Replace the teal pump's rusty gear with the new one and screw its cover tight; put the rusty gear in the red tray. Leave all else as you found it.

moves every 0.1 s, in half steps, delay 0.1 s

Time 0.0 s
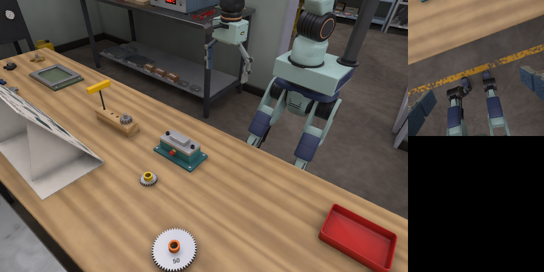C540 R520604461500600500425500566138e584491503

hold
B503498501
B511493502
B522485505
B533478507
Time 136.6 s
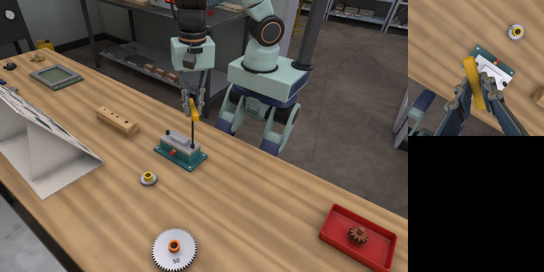C540 R493600403500600499400500498017e512500484

R501502498501618498500
R500502500501618498500
R502502501501616498500
R502502501501616498500e521494489
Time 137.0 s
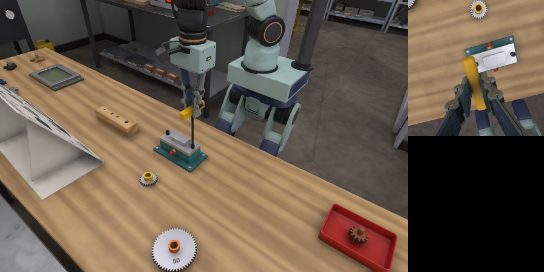C540 R493600402500600499436500577017e519498480

R503502500501616498500
R501502498501616498500
R501502498500618497500
R500502500498616499500e515496494
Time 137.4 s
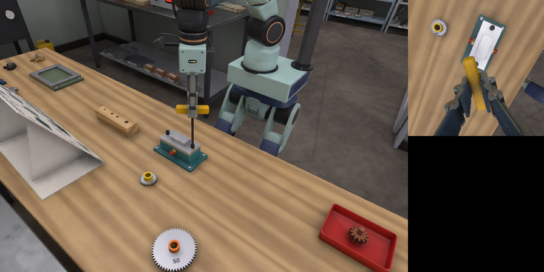C540 R493600402499600500519500598017e524497477

R500502500498618499500
R500502500498616499500
R501502498500616500500
R500502497500612500500
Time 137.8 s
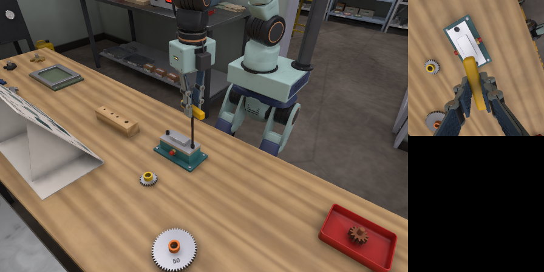C540 R493600403500600500589500546017e528496476

R498502499498594499500
R498500499498570499500
R500492500
R501484498499498502500
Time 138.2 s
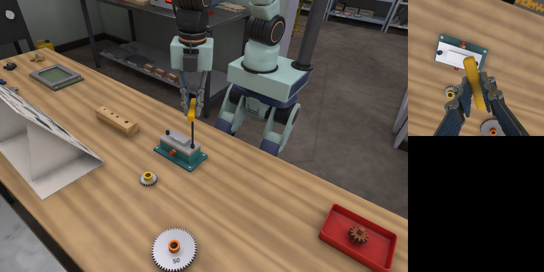C540 R493600402500600500599500485017e530495474

R500480500499460502500e493496512
R499482502500428500500
R497488500501402498500
R501492498500388500500
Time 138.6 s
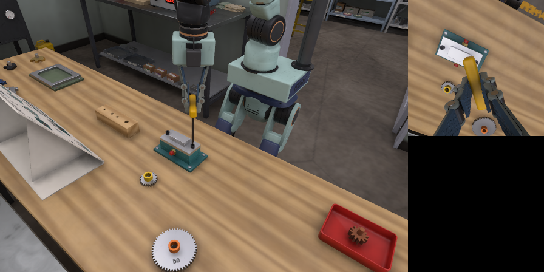C540 R493597402499600500599501514017e529495476

R501494498500382500500
R500494500500382500500
R500496500500386500500
R500498500500382500500e479506511
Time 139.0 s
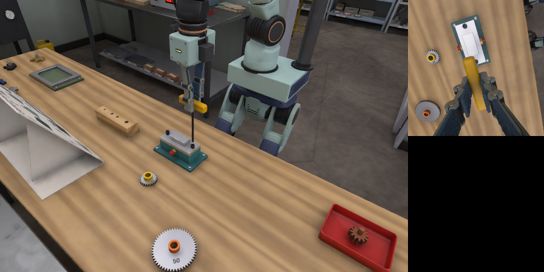C540 R493595402500600500544500590017e526495478

R500500500502384501500
R499500502500382500500
R502500501500382500500e477506513
R502500501500384500500
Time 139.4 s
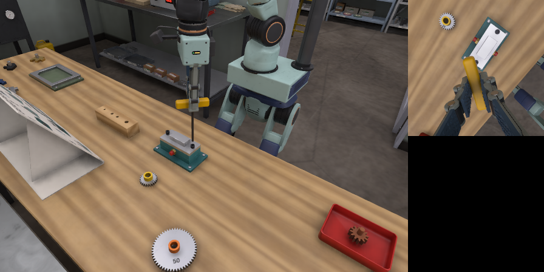C540 R493595402500600500458500591017e521497481

R500500500500382500500
R498500499500384500500e470510512
R500500500500384500500
R500500500500382500500
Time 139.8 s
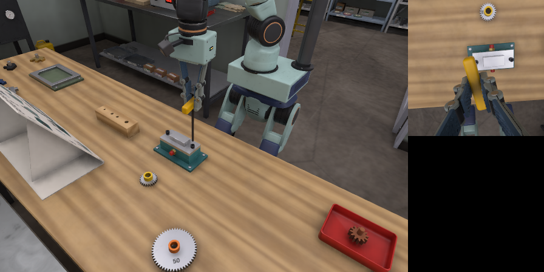C540 R493595402500600500403500525017e515499483

R500500500499382502500e463518514
R500500500499384502500
R499500502500384500500
R500500500500380500500
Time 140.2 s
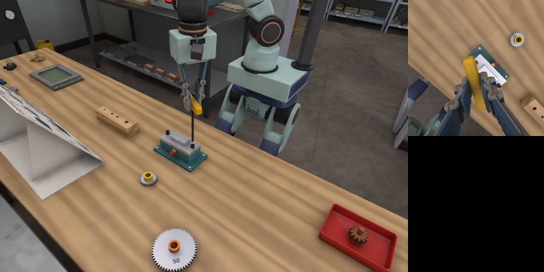C540 R493595403500600500420500439017e507503487

R500502500500384500500e455530513
R501502498500384500500
R500500500499382502500
R500500500499388502500e457536509
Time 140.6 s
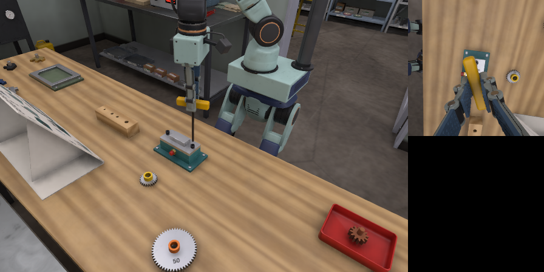C540 R493595402500600500497500400017e498509489

R502500501500418500500
R500500500500456500500
R500500500500482500500
hold
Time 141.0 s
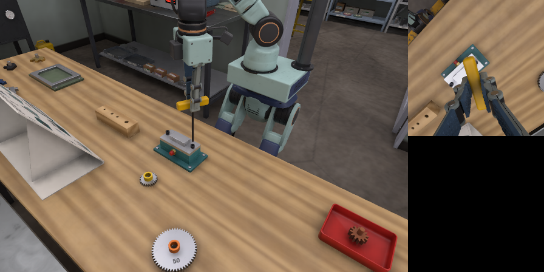C540 R493595402500600499547499412017e493514490

R501500498500500500500
hold
hold
hold
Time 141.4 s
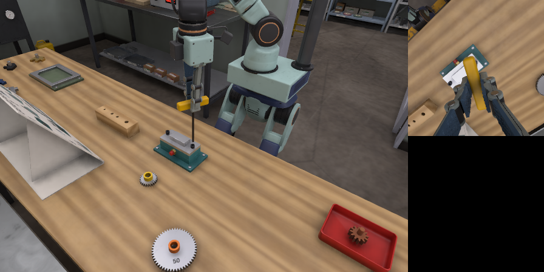C540 R493595402500600499548500412017e493514490

R498512503500498500500
R496524505
R498526503
R502520501500504500500
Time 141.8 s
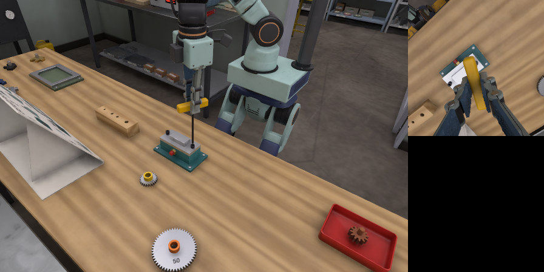C540 R493598403500600499549500413017e492514490

R501510498500526500500
R500502500500554500500
R500502500501586498500e527476491
R500502500501608498500
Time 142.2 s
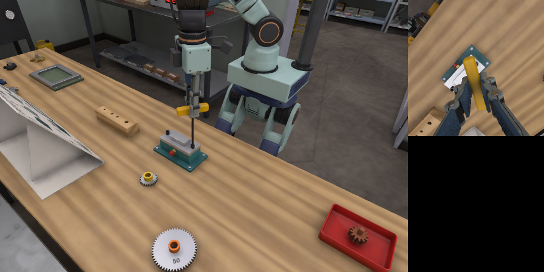C540 R493600403500600499521499402017e496511489

R501502498502614501500
R501502498502618501500e542470485
R500502500500618500500
R500502500500618500500
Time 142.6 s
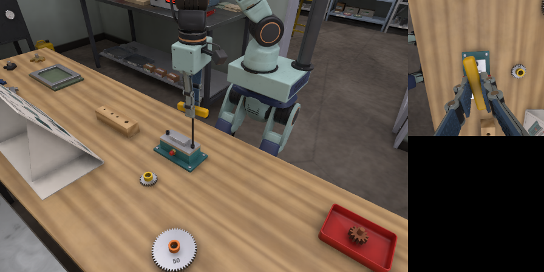C540 R493600403500600499438499421017e505505486

R500502500500616500500
R500502500501618498500
R500502500501618498500e531486483
R500502500503616500500
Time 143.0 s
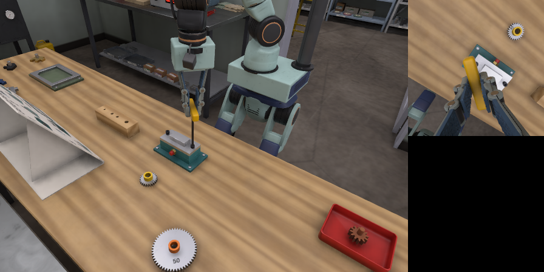C540 R493600403500600499400500499017e513500483

R500502500502616501500
R500502500500616500500
R500502500500618500500e521494489
R500502500501618498500
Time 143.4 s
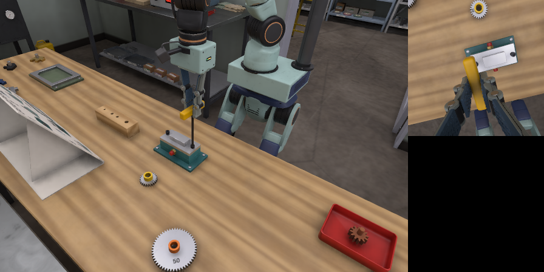C540 R493601403500600499436501577017e520498480

R500502500501618498500
R500502500500618500500
R500502500500618500500
R500502500500618500500
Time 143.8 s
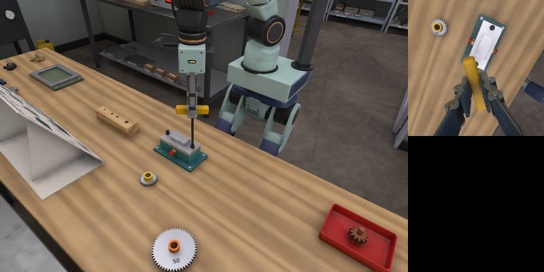C540 R493601403500600499520501598017e525496477

R498502499500618500500e512498491
R498502499500618500500
R498502499500618500500
R500502500500614500500
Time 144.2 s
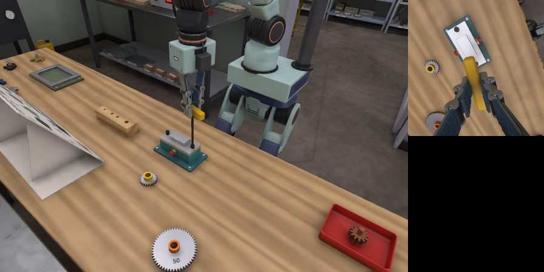C540 R493601403500600500589500545017e528496475

R500502500500594500500
R498500499499570502500
R498492499499534502500
R498484499500498500500
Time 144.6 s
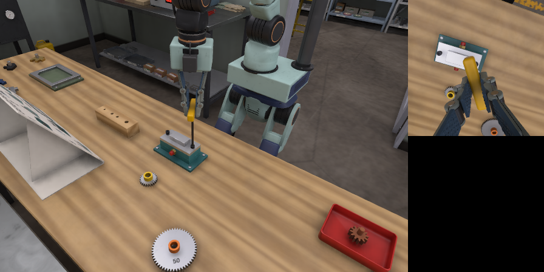C540 R493601403500600500599500484017e530495474

R498478499499458502500
R500484500499426502500
R502490501500404500500e486500512
R500492500502390501500e481502511
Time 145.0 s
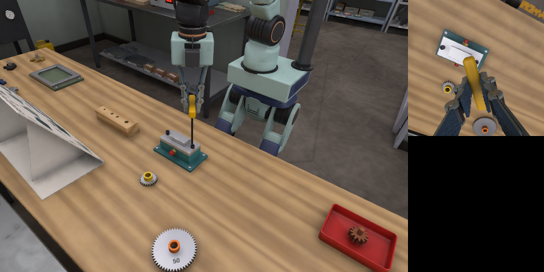C540 R493597402500600499599501514017e531495475

R500494500502386501500
R502494501500384500500
R500496500500382500500
R500498500500382500500
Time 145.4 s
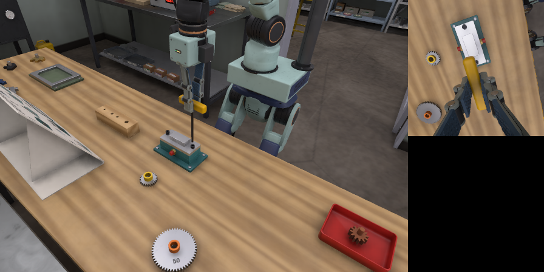C540 R493596403499600499545501589017e527495478

R500500500500384500500
R500500500502382501500e476506511
R502500501502382501500
R500500500500384500500
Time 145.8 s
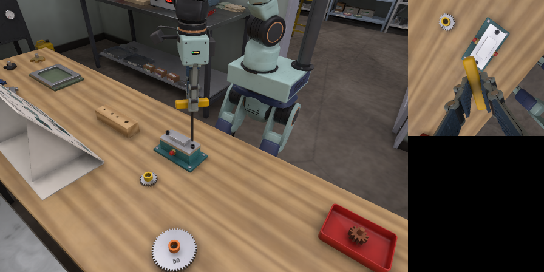C540 R493596403499600500469500595017e523496480

R500500500500384500500
R499500502500384500500e473510512
R500500500500384500500
R500500500500384500500
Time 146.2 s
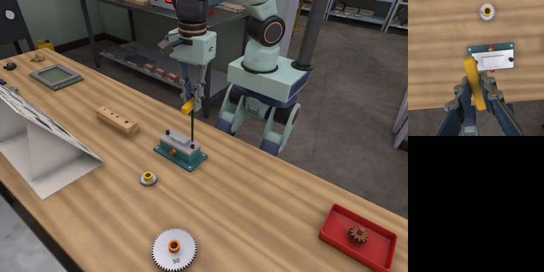C540 R493596403500600500407500536017e518497482

R500500500502382501500e465514513
R500500500502382501500
R498500499500382500500
R500500500500384500500
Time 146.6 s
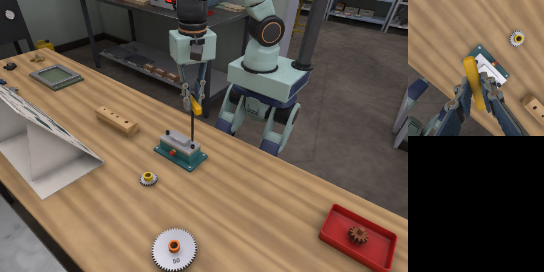C540 R493596403500600500420500440017e509502485

R500500500499382502500e456526517
R500500500500380500500
R500500500500384500500
R501500498500392500500
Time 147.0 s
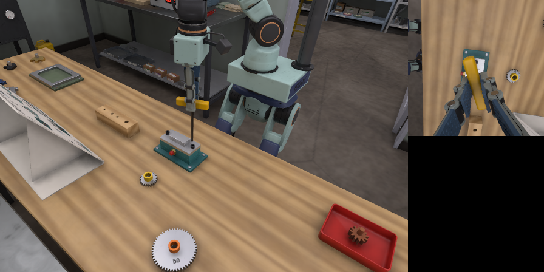C540 R493595403500600500497500400017e500508489

R502500501500420500500
R500500500500454500500
R500502500500480500500
hold
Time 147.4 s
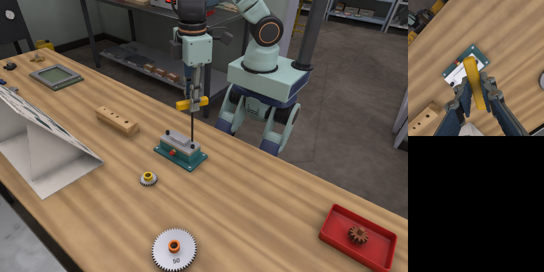C540 R493595403500600500546500411017e496511489

R500500500
hold
R500500500
R502510501500502500500
R503522502500506500500
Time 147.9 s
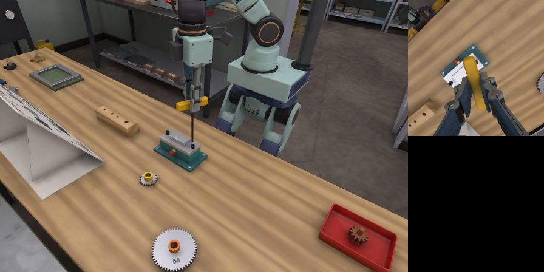C540 R493596402500600500547500412017e496511489

R503524502
R502520501500506500500e491508498
R500512500500526500500
R500504500501554498500
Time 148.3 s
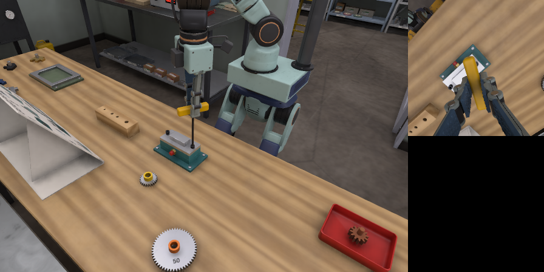C540 R493601403499600499537500407017e495511489

R500500500501586498500
R501500498501606498500
R500500500500614500500
R500500500500616500500e540476485
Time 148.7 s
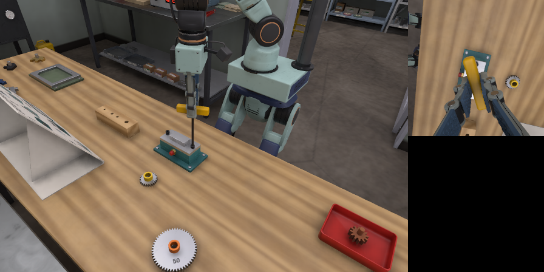C540 R493601403500600499464499407017e504505487

R500500500500618500500
R500500500503616500500
R500500500503614500500
R500500500502616501500
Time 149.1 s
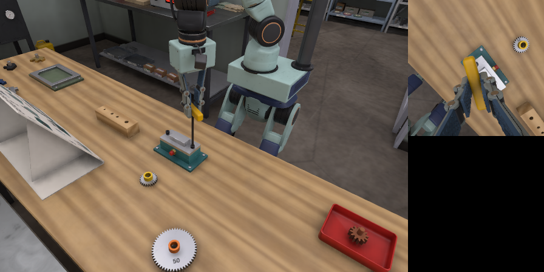C540 R493601402500600499405500469017e512501483

R502500501500618500500e528486487
R500500500500616500500
R500500500501616498500
R500500500501616498500
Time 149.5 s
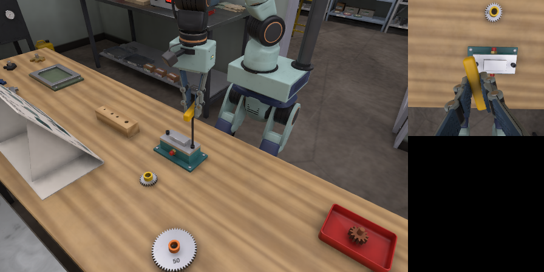C540 R493601402500600499411500545017e517498481

R502500501500618500500
R502500501500616500500e517496491
R500500500501618498500
R500500500501616498500
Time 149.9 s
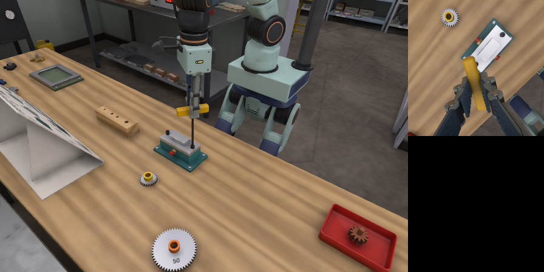C540 R493601402499600499479500598017e523496479

R500500500500616500500
R500500500500616500500
R500500500498618499500
R500500500498618499500
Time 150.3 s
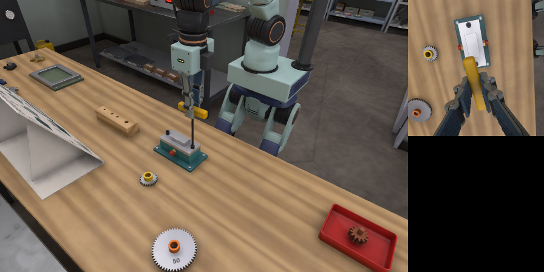C540 R493601402500600500563500578017e527496476

R500500500500614500500e509500495
R500500500500612500500
R498500499498596499500
R500498500498570499500
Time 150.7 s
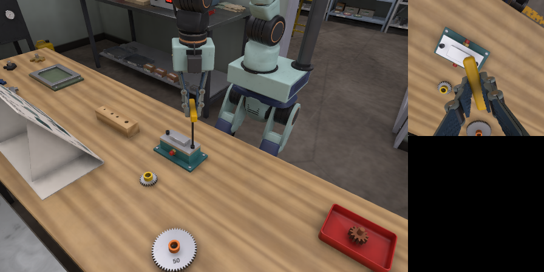C540 R493601403500600500600500504017e530496474

R500492500
R500482500499496502500
R500478500499460502500
R500484500500428500500
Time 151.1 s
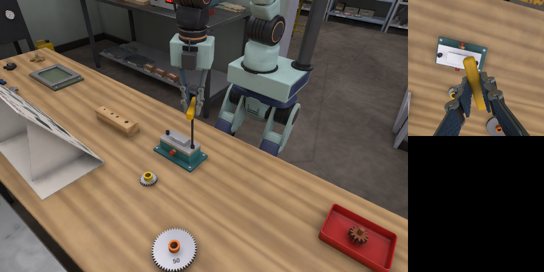C540 R493598403499600499600501495017e532495475

R500490500503402500500
R500494500502390501500
R500494500500386500500
R500494500500386500500e483502512
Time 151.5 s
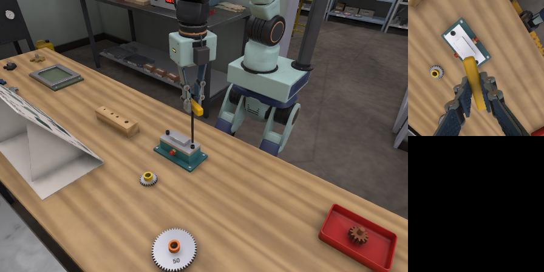C540 R493596402500600500573501569017e530495476

R500496500500384500500
R500498500500382500500
R500500500500382500500
R502500501500384500500
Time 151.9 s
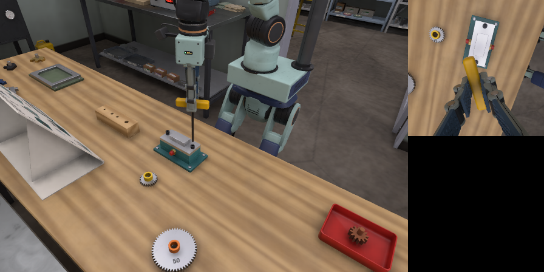C540 R493596402500600500493500600017e526495478

R500500500500384500500e479504511
R500500500502382501500
R499500502502384501500
R500500500500382500500e476506514
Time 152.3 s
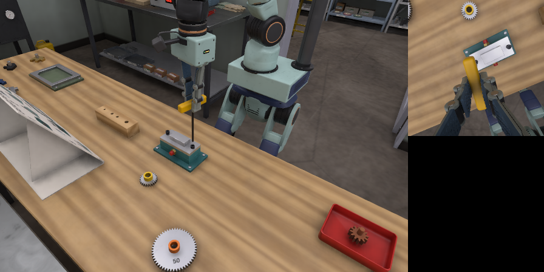C540 R493596403500600500425500566017e523496480

R500500500500382500500
R499500502500382500500
R500500500500380500500e469512517
R500500500500382500500
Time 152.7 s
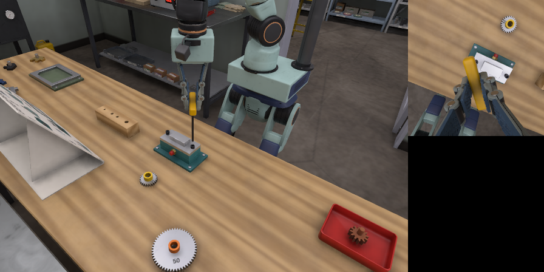C540 R493596403500600500404500472017e516499483

R500500500500384500500
R500500500499382502500e462518516
R500500500499384502500
R500500500500384500500
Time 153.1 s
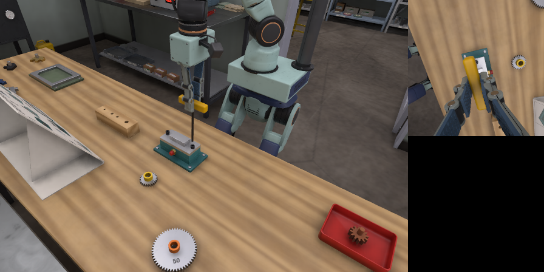C540 R493596403499600499461499408017e508502487

R501500498500382500500
R501500498500388500500
R500500500500418500500
R500500500500456500500e478516505
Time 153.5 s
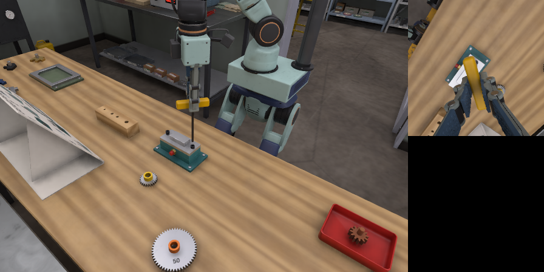C540 R493596403500600500537500407017e500508489

R500500500500480500500
hold
hold
hold
R502512501
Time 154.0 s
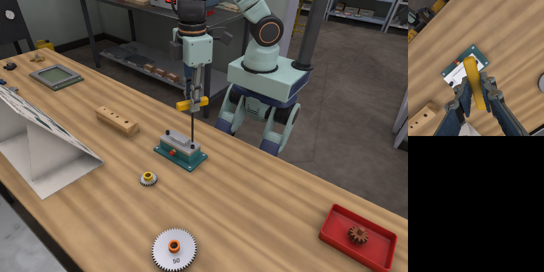C540 R493596403500600500545500411017e498509489

R503524502
R502526501500498500500
R500520500500504500500
R500510500500526500500
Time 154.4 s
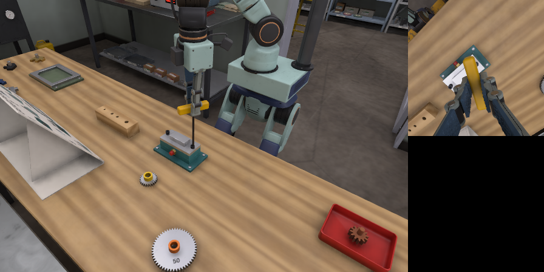C540 R493600403500600500545500411017e497510488

R501504498500552500500
R501502498500582500500
R501502498501602498500
R500502500500610500500e535478487
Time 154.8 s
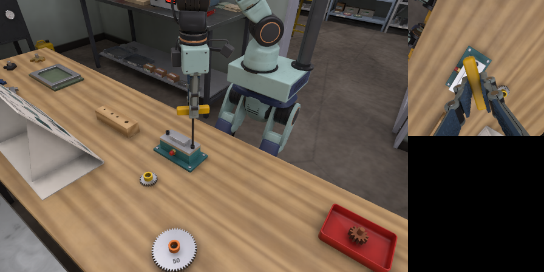C540 R493601403500600500499500400017e504505486

R500502500500612500500
R500502500500614500500
R500502500501614498500
R500502500501614498500
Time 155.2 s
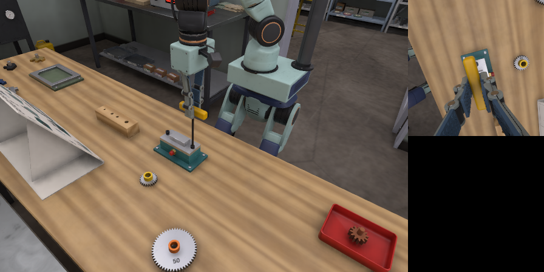C540 R493601402500600499424499435017e512501483

R500502500500612500500
R502502501500612500500e526490487
R500502500501612498500
R500502500501612498500
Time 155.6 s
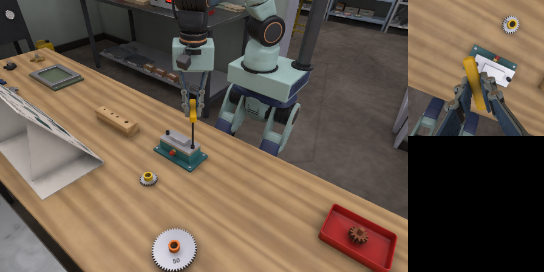C540 R494601402499600499401499515017e518498481

R501502498501612498500
R503502500501614498500
R502500501500612497500
R502500501500612497500e513498493
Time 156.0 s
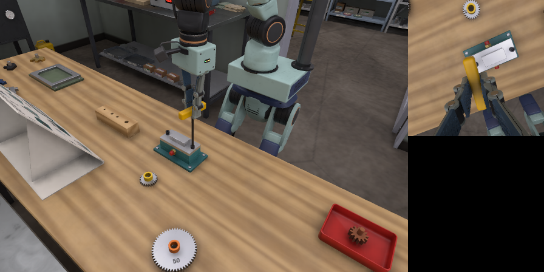C540 R493601402499600500438500579017e523497478

R501502498501612498500
R501500498501614498500
R500500500498614499500
R500500500498614499500
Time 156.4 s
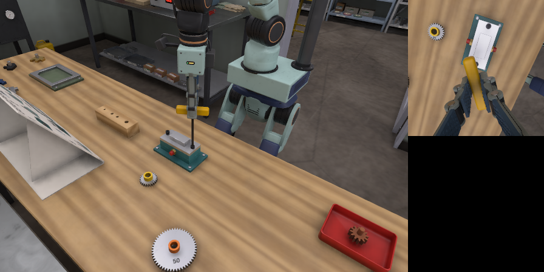C540 R493601402499600500518500598017e526496476

R500500500498612499500
R500500500498608499500
R500500500498602499500e505498497
R500500500498590499500
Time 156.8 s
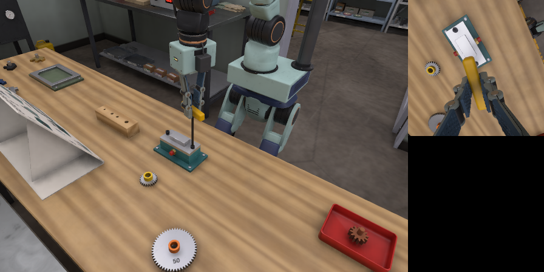C540 R493601402500600500584500554017e530495474

R499502502500578500500
R499502502500566500500
R498502503500556500500
R499502504500546500500
